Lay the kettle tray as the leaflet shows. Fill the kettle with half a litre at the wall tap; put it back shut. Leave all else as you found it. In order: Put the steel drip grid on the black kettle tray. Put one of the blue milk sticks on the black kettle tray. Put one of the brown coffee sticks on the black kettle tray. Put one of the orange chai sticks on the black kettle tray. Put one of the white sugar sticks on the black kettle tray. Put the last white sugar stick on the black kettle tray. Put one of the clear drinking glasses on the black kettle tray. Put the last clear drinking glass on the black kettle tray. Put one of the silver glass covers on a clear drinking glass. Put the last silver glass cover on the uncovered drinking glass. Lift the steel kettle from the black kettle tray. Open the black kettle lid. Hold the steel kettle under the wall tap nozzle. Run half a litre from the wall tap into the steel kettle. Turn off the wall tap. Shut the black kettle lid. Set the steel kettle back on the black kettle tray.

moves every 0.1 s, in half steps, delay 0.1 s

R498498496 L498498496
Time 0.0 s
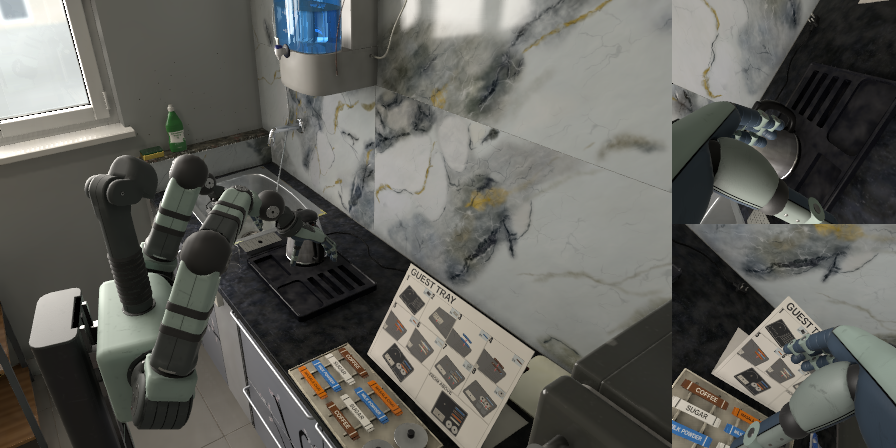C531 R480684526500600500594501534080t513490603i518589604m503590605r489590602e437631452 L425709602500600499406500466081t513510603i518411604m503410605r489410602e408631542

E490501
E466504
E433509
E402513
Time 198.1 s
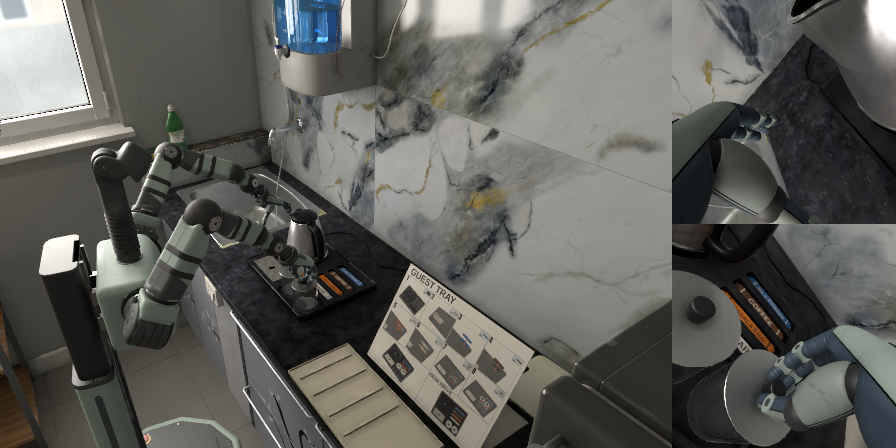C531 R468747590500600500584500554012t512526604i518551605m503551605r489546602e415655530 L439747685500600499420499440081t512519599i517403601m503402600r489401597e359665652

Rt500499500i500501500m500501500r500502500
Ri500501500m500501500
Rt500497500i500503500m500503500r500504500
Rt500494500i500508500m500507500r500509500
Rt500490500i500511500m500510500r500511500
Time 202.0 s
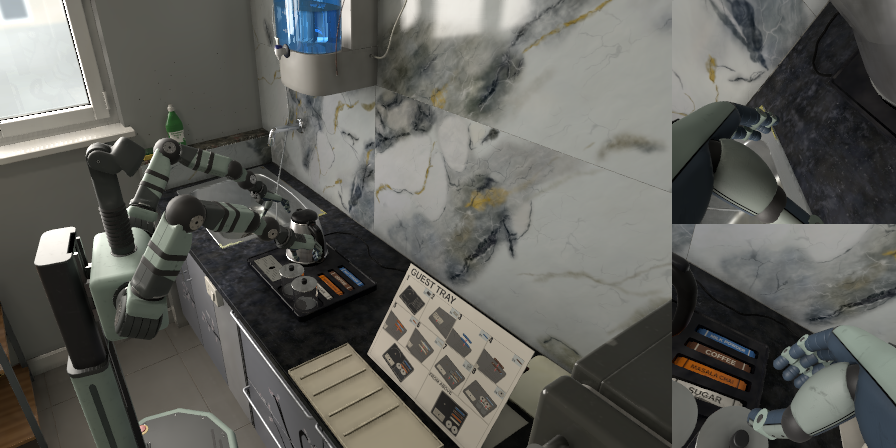C531 R467727598504596529596488525040t512512604i518566605m503565605r489566602e402649529 L436747696500600500417500444081t512519599i517403601m503402600r489401597e354665668

B486556478
B485558477
B485560476
B485563475
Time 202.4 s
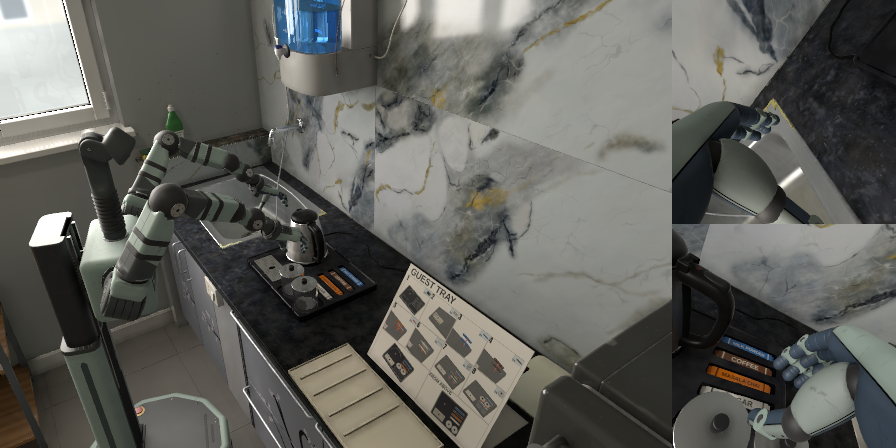C531 R456727611506596528598488518040t512512604i518566605m503565605r489566602e386649547 L432747711500600500413499450081t512519599i517403601m503402600r489401597e348665688

B485563474
B485561475
B485558477
B486555478
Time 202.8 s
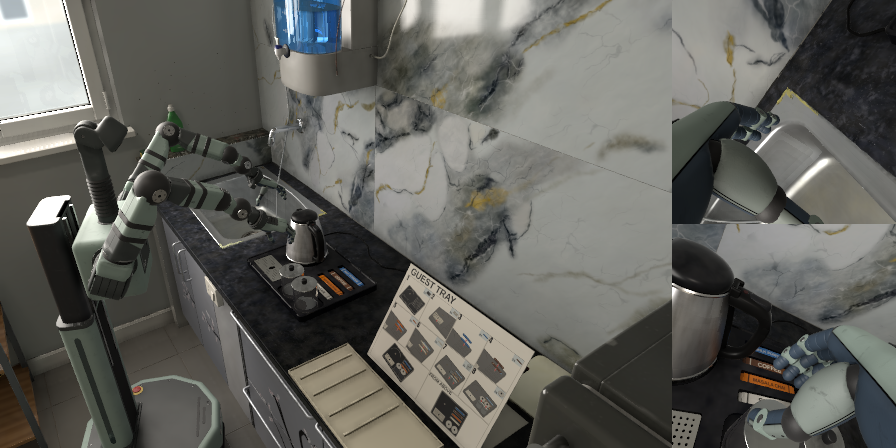C531 R446727626508596528599488511040t512512604i518566605m503565605r489566602e371649567 L429747728500600499410499457081t512519599i517403601m503402600r489401597e344665711

B487550480
B489545482
B490539484
B492532487
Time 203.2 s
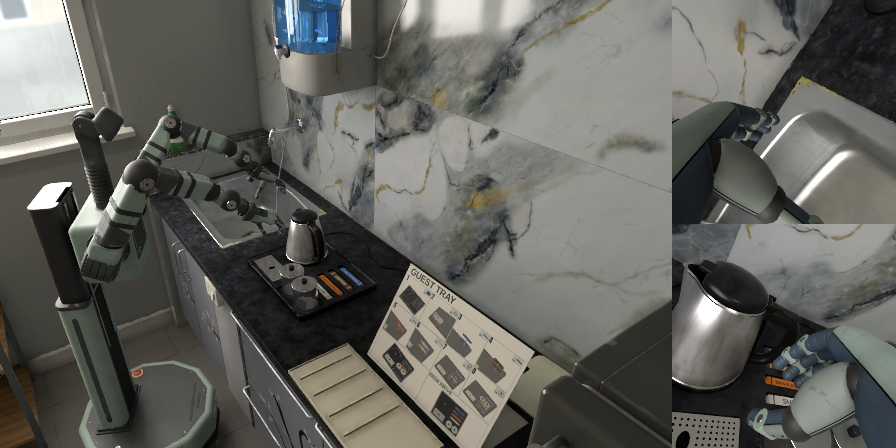C531 R439727636510596527599488506040t512512604i518566605m503565605r489566602e361649582 L427747739500600499408499462081t512519599i517403601m503402600r489401597e342665728

B493525490
B495517493
B498508496
hold
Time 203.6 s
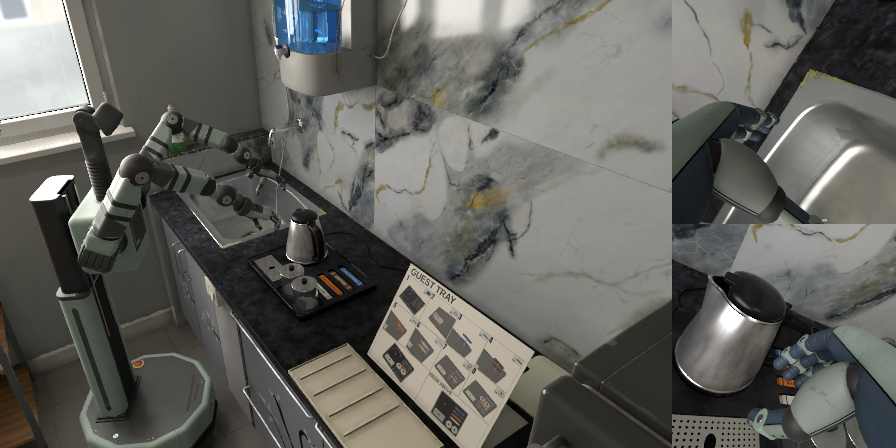C531 R436727642510596527599488503040t512512604i518566605m503565605r489566602e357649589 L427747745500600499407499464081t512519599i517403601m503402600r489401597e341665734

hold
hold
hold
hold
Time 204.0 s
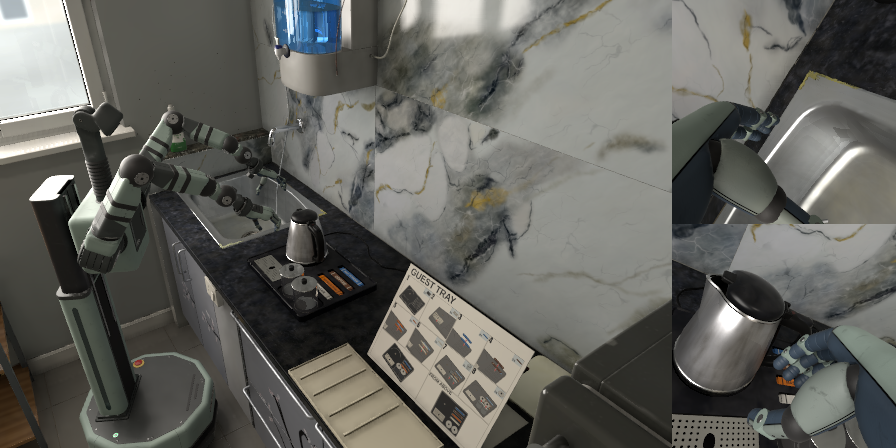C531 R436727641510596527599489503040t512512604i518566605m503565605r489566602e357649589 L427747744499600500407499464081t512519599i517403601m503402600r489401597e341665734

hold
hold
hold
Lt501500500
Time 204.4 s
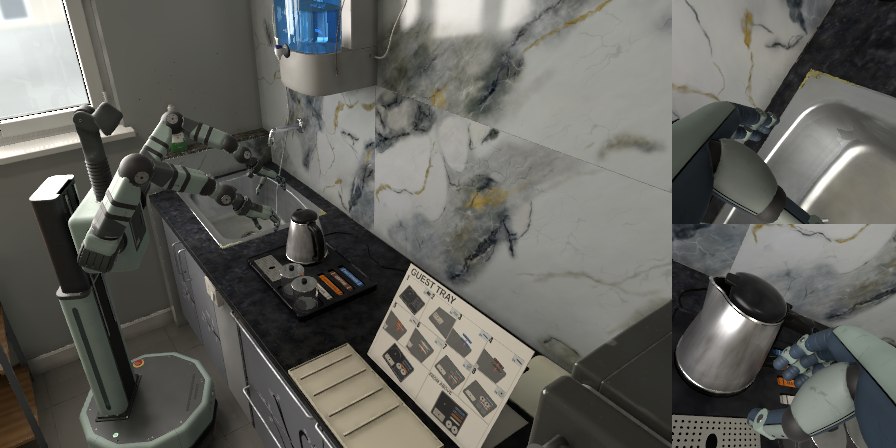C531 R436727641510596527599488503040t512512604i518566605m503565605r489566602e357649589 L427747744500600500407499464081t512519599i517403601m503402600r489401597e341665734

Lt516490504i501494496m500497500
Lt542464501i502488492m500490498r499495498
Lt552437487i504480484m501478492r498489495
Lt534420469i504480483m501477489r497483491
